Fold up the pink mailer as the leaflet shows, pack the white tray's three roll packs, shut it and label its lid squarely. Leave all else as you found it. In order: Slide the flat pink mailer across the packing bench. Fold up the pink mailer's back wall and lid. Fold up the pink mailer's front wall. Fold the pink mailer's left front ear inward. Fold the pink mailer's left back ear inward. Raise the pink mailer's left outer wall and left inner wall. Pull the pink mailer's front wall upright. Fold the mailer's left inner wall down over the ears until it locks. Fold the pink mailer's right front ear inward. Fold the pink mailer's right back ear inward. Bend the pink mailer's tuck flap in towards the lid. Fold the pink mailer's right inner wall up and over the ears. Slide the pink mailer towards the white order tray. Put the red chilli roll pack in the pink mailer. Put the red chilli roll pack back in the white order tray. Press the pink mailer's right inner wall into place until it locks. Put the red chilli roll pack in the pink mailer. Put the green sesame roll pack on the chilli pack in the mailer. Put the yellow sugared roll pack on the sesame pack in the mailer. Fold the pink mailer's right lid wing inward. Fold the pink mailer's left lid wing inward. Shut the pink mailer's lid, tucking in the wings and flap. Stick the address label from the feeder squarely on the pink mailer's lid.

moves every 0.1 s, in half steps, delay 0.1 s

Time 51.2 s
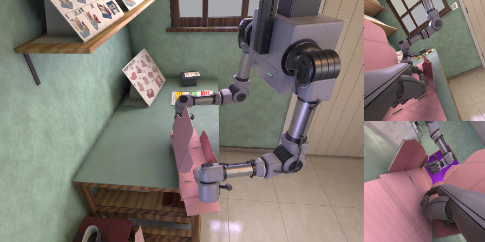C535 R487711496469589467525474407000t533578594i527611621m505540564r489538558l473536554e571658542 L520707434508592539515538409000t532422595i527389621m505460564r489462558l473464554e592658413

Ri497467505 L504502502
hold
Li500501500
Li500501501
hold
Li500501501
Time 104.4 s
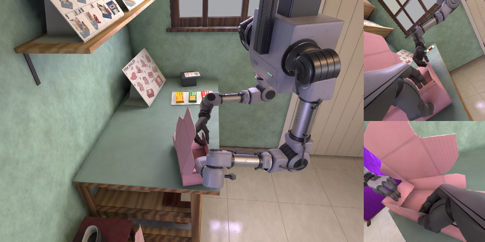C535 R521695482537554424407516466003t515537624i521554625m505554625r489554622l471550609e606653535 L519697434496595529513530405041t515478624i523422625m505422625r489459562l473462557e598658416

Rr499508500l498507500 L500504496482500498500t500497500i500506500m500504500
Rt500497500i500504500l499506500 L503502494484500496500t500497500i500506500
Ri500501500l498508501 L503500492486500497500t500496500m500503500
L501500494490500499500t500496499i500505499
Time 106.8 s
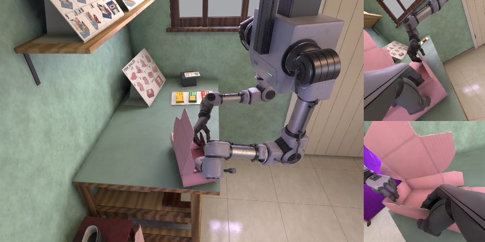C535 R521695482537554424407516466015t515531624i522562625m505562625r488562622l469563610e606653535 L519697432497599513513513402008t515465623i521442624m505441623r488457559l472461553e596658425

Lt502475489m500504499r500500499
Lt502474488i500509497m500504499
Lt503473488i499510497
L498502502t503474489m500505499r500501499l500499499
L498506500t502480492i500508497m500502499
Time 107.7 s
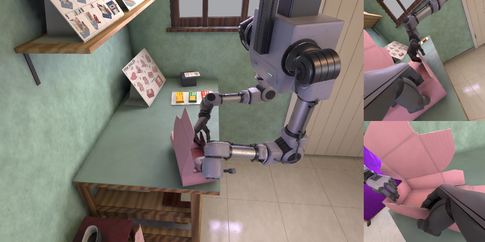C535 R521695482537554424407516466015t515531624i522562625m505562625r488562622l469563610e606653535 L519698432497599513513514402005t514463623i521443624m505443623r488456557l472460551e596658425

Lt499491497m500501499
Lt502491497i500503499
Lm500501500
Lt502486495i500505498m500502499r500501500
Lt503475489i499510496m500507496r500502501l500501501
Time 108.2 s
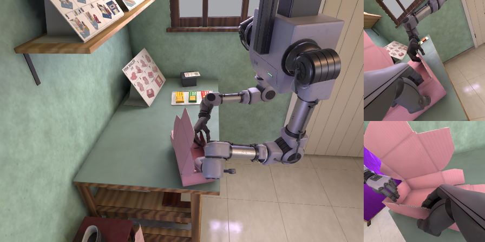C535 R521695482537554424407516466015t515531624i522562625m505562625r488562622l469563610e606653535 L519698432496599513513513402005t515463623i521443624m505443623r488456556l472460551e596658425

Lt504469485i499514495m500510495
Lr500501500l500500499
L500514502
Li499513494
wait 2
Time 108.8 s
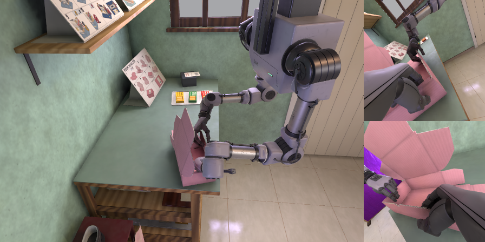C535 R521695482537554424407516466015t515531624i522562625m505562625r488562622l469563610e606653535 L519698432496599513513513402003t515463623i521444624m505444622r488456556l472460551e596658425

L502516502t504472487i499512495m500507496
L502518502t503480492i499508497m500504498
Lt502484494i500505498m500501499
Rm500499500 L502518502t502488496i500504499m500500501
Lt501490497i500503499m500499501
L502518502t501492498i500502500m500499501
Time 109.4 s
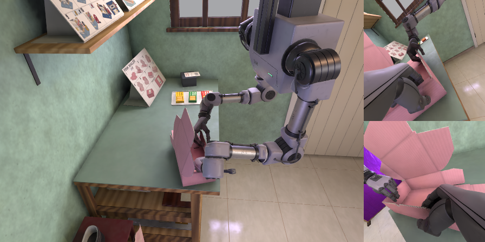C535 R521695482537554424407516466015t515531624i522562625m505562625r488562622l469563610e606653535 L519698432496599513513513402005t515463623i521443624m505443623r488456556l472460551e596658426

Lt501493498m500498500
Rm500499500 Lt501494498i500501499
Lt501495499m500498501l500500501
L502518500t500496499i500499500m500498501r500501502
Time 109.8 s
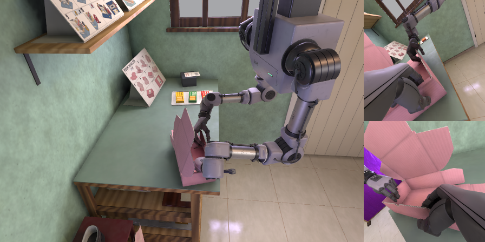C535 R521695482537554424407516466015t515531624i522562625m505562625r488562622l469563610e606653535 L519698432496599513513513402007t515464624i521443625m505441623r488456555l472460551e596658426

L502520500t500497500m500498501r500502503l500501502
Lt500497500i500499501r500502504l500501503
Lt500498500r500502505l500501503
Li500499500m500499500r500502506l500501503
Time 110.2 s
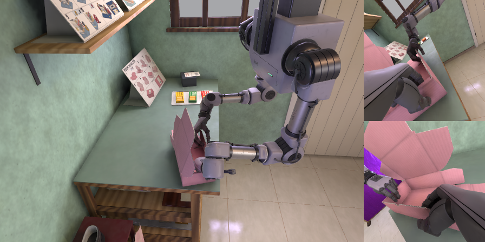C535 R521695482537554424407516466015t515531624i522562625m505562626r488562622l469563610e606653535 L518698432495599513513514402010t515466624i521442625m505439625r488457555l472461553e596658425

Lr500502507
Lt500498499l500501502
Lr500501506
hold
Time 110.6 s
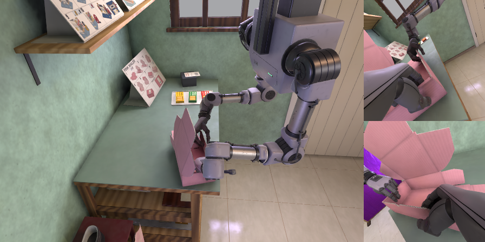C535 R521695482537554424407516466015t515531624i522562625m505562626r488562622l469563610e606653535 L518699432495599513513514402011t515465624i521441625m505438625r488459558l473462556e596658425

Rm500499499 Lt500499500r500501505l500500501
Lr500501505
hold
Lr500500503
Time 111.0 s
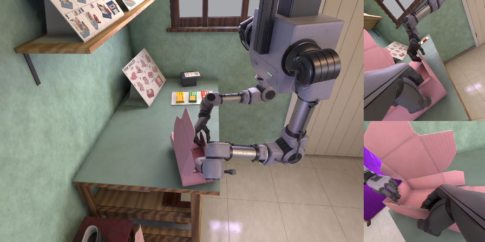C535 R521695482537554424407516466015t515531624i522562625m505562625r488562622l469563610e606653535 L518698432495599514513514402011t515466624i522441625m505438625r488459559l473462557e596658425

L504514498t500499500l500500501
L504506500t500502500i500497501m500499501
L504498504505500492500t500503500i500496501r500503505l500500502
L503490506507500495500r500503505
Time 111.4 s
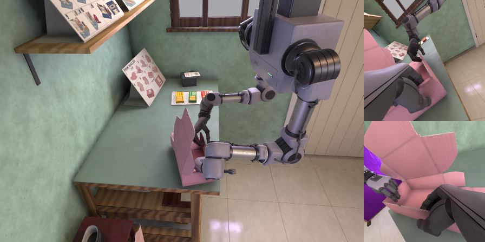C535 R521695482537554424407516466015t515531624i522562625m505562625r488562622l469563610e606653535 L518698432496599514513514402013t515467624i522439625m505438625r488459560l473462558e596658425

L502490504506500497500r500501505
Lr500499503
Rm500500501
hold
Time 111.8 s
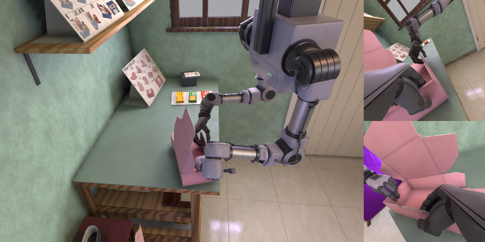C535 R521695482537554424407516466015t515531624i522562625m505561625r488562622l469563610e606653535 L519697433498598517514518403017t515469624i522437626m505437626r489460566l473462560e596658424

hold
Rm500500499 L501480492511500507500t500503500i500497500m500497500
L501456486523500514500t500507500i501494500m500494500
L506434483526502517500t500510500i501491500m500491500
L507430491524502519500t500507500
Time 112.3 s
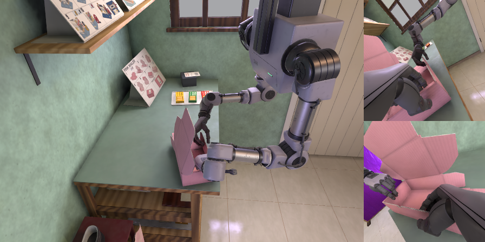C535 R521695483537554424407516466015t515531624i522562625m505561625r488562622l469563610e606653535 L519692432493597524513525404023t515472624i522434626m505434626r489460566l473462560e599658417

L504452498517502512500
L504482500
hold
hold
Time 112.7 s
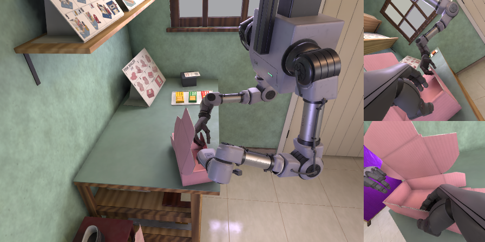C535 R521695482537554424407516466015t515531624i522562625m505561625r488562622l469563610e606653535 L519682431486592535509537407036t515479624i523428626m505428626r489460566l473462560e603656405

L500500500
Lt500504501i500495501m500498500r500500501
Lt500514502i501485502m500490501r500501513l501502505
Lt500524500i502474500m500479501r500493537l500500526
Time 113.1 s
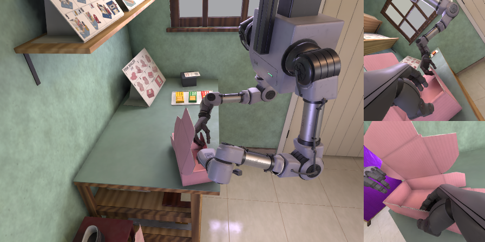C535 R521695482537554424407516466015t515531624i522562625m505561625r488562622l469563610e606653535 L519682431486592536509537408041t515482625i523424627m505426626r489460568l473462560e603656405

Lt501527498i502475498m500474501r497456552l496475546
Lt501519497m500478499r495439539l489444539
Li501493498m500487498r496451515l488443515
Lr498478500l493467497
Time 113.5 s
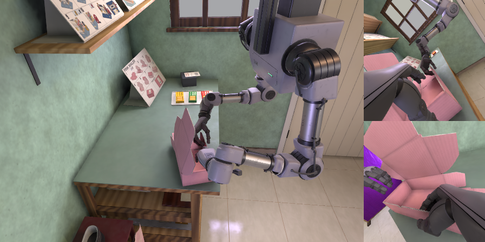C535 R521695482537554424407516466015t515531624i522562625m505561625r488562622l469563610e606653535 L519682431486592536509537408095t515509624i526397625m505399627r486422622l469437609e603656405

Lr499488498l497488495
L500502500498498500500t500495501i500502501m500501500r500498499l501503501
L496512504490498495500t500491501i499506501m500505500r500504499l502508502
L491524507481496488500t500489501i499509501m500509500r501509500l502511502
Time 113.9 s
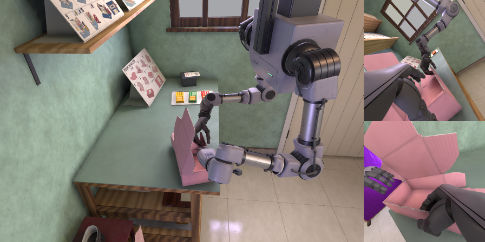C535 R521695482537554424407516466015t515531624i522562625m505561625r488562622l469563610e606653535 L519683431486593535510536407096t516509624i526396625m505395625r484398622l463410609e604656405

L489530509476494483500t499489500i499510500m500510500r501510500l502508500
L491530507474494483500t499489500i499510500m500510500r501510500l501506499
L493528505473496487500t500489500i499510500m500510500r501510500
L495530506475498489500t500489500i499510500m500511500r501510500l500498499
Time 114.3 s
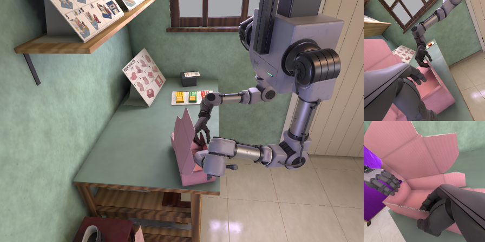C535 R521695482537554424407516466015t515531624i522562625m505562625r488562622l469563610e606653535 L518689432495598518516519403070t515494624i524410626m505407625r485411622l466423610e597658419

L497530506477500494500t500490500i499510500m500511500r501511500l500500499
L500530504478500496500t500497500i500505500m500511500r500505500
L500530504482500498500t500497500i500504500m500505500r500504500
L502532502488500497500t500501500i500501500m500499500
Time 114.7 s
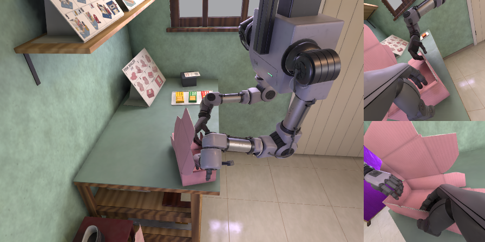C535 R521695482537554424407516466015t515531624i522562625m505562625r488562622l469563610e606653535 L517695432499600503517503402049t515485624i523420626m505421625r486422622l466423609e592658433

L500532502492500499500t501493499i500505499m500501499
Rt500498500i500503500m500503500r500503500l499503500 L500532500t500499500i500502500m500502500
L500532500t500497500i500502500m500501500
R500496504500498500500t500498500 L500530498t500502500m500502500
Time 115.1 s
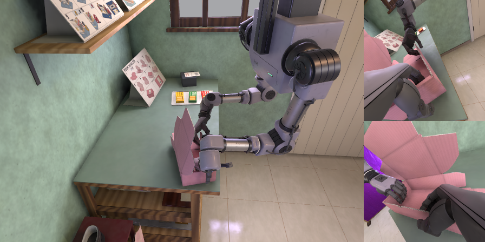C535 R521695482537554424407516466018t515531624i522563625m505563625r488564622l468565610e606653535 L518702433500600498517498402043t515482624i523424625m505422625r487423622l466423609e592657437

R494474519502492504500t500495500i500504500m500505500r500504500l499504500 L501528494t500501500
R490452539505484511500t500492500i501507500m500508500r499507500l499507500 L501526490500500500500m500501500
R493456546506478519500t500490500i501510500m500510500r499509500l498509500 L501522488
R500476538505476527500t500489500i501511500m500510500r499510500l498510500 L502524482
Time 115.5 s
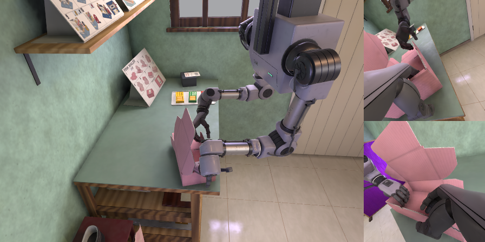C535 R520689488539558428409512460031t515524624i522569625m505570625r487570622l467571610e604653541 L518706432500600499517499401044t515482624i523424625m505424625r487423622l466423609e593657435

R505490531505476531500t500491500i501509500m500508500r499509500l498508500 L502524482i500500501
R507494527507476531500
R507496527507476529500 Li500504501m500504501
R507496527507474531500
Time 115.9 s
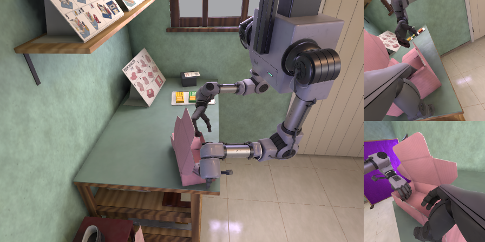C535 R521687495537569438417495445051t515514624i523580625m505580625r486580622l465580610e602651554 L518706430500600502516502401047t515482624i523420625m505421625r487423622l466423609e593658431

R507498527505476531500 Li499506500m500505501
R509498527505476531500 Li499506500m500506501
R509500527507476531500 Li499507500
R509500525507476531500 Lm500506501
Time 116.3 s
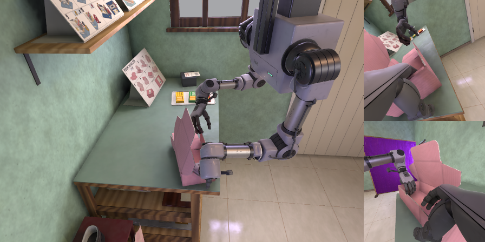C535 R522687501531579447431481430052t515513624i524580625m505580625r486581622l465581610e601648564 L518706431500600503516503401046t515483624i523421625m505422625r487423622l466423609e593658431

R510500523505476531500 Li499507500
R509500525505476531500 Lm500506501
R507500525507476529500 Li499508500
R507500525507474529500
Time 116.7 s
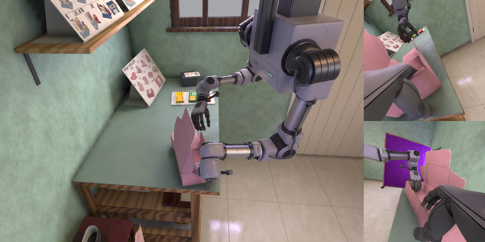C535 R524688507521587456449471419052t515513624i524580625m505580625r486581622l465581610e600643574 L518706431500600503516503401045t515483624i523422625m505423625r487423622l466423609e593658431

R508500523507474531500 Lm500506501
R507502525507474531500
R505502525505474529500 Li499508499
R501502524505474527500 Lm500506500
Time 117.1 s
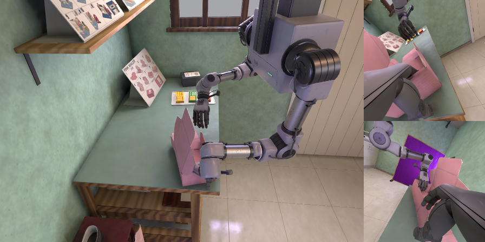C535 R525688513509593463472467410052t515513624i524580625m505580625r486581622l465581610e599638582 L518706431499600503516503401045t515483624i523423626m505423625r487423622l466423609e593658431

R499502524507472527500
R500504522507470525500
R496504522508468523500 Lm500503501
R492504517508470519500 Lm500502501
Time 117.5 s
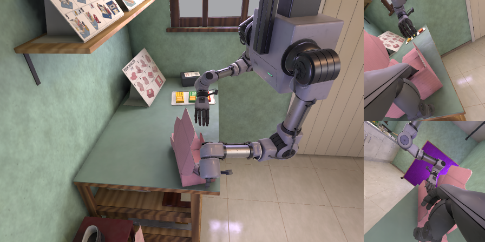C535 R524689518498595468498468405052t515513624i524580625m505580625r486581622l465581610e595634589 L517706431499600502517502401042t515483624i523425625m505426625r487423622l466423609e593658431

R493502509507480513500
Li499506500m500501501
hold
Li499505500m500500501
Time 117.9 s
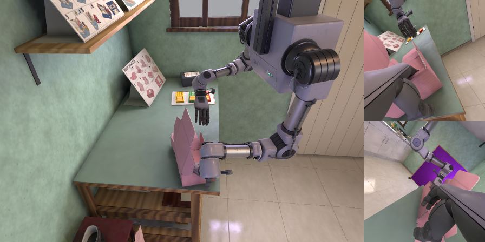C535 R523689521494596471511472405052t515513624i524580625m505580625r486581622l465581610e592634590 L517706431499600502517502401042t515483624i523424625m505426625r487423622l466423609e593658431

hold
Lm500500501
R502502498
Lm500500501
Li499506500m500499501
R502500498 Li499506501
hold
R502500498
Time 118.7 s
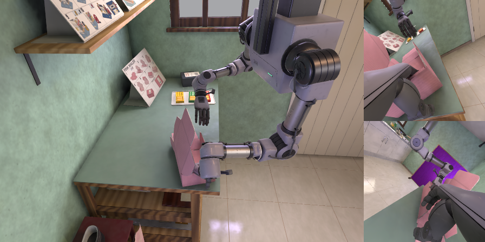C535 R523689520494596471511472405052t515513624i524580625m505580625r486581622l465581610e592634589 L517706430500600502517502401043t515483624i523424625m505425625r487423622l466423609e593658431

Rt505502501i500504500m500501501 Lm500499501
Rt528516499i502516499m500511502r500504500l500501500
Rt549539487i504543488m500532501r498517500l498508498
Rt547559469i505551478m500559486r496539494l496521493 Li499507499
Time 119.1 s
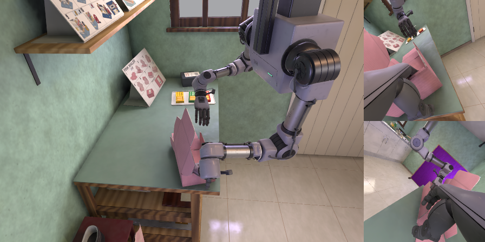C535 R523689520494596471511472405053t525517625i524586625m505583626r486582622l465581610e592634589 L517706430500600502517502401044t515483624i523423626m505424626r487423622l466423609e593658431

Rt519567457i504540476m500553480r495552480l494529486
Rt491552464i502518485m500530483r496542477l494527483
Rt484528481i501507492m500511491l495520483
Rt489509496i500502499m500502498
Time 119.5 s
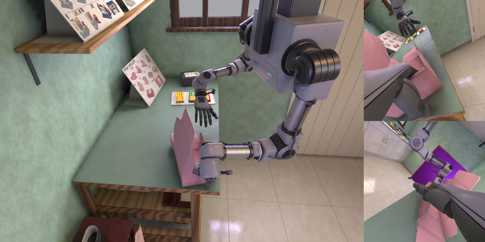C535 R523689520494596471511472405036t570592582i530639601m505645610r481637605l458611596e592634589 L517706430500600502517502401043t515483624i523424625m505425625r487423622l466423609e593658431

Rt494498505i499496505m500480512r501491507l499503496 Lm500498501
Rt492489513i498481516m500424515r505450522l505478515
Rt485483515i497479517m500398476r509406500l514434512
Rt479483511i498478513m500424442r507411452l516420476
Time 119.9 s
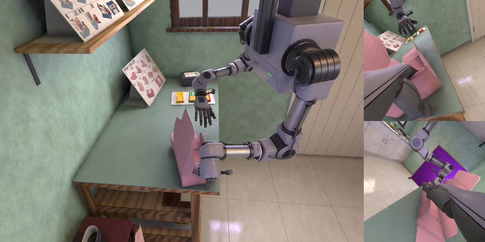C535 R523689520494596471511472405012t556597583i529632609m505615624r482625613l457615592e592634589 L517706430500600502517502401044t515483624i523423625m505424625r487423622l466423609e593658431

Ri499488505m500472446r503451443l511445453 Li499508499m500498501
Rt491494502i499494502l503483460
Rt497496502i500501499m500500494 Li499508500
Rt498497502i500503498m500500498r500501494l500501495
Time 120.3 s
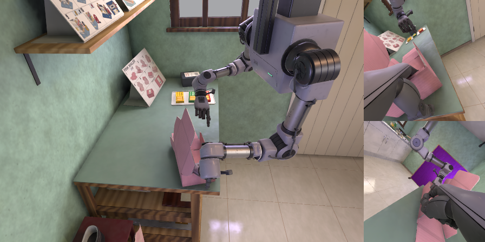C535 R523689520494596471511472405000t535580594i526607624m505540566r489537565l473535559e592634589 L517706430500600502517502401044t515483624i523423625m505424625r487423622l466423609e593658431

R498518496502498502500t498499500i500504497 Lm500497502
R493552491503494508500i500504497
R480574482505492509500i500504497
R466574474503494506500i500504497
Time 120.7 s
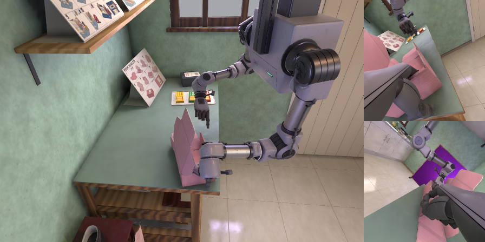C535 R522694520492596472514473405000t532578595i526606624m505540564r489537559l473536554e594639584 L517706430500600502517502401043t515483624i523424625m505425625r487423622l466423609e593658431

R446556476502498500500i500504497
R431532483499498490500i500504497 Li499509499
R426514480495498485500i500504497 Lm500497501
R428506462494500483500i500504497
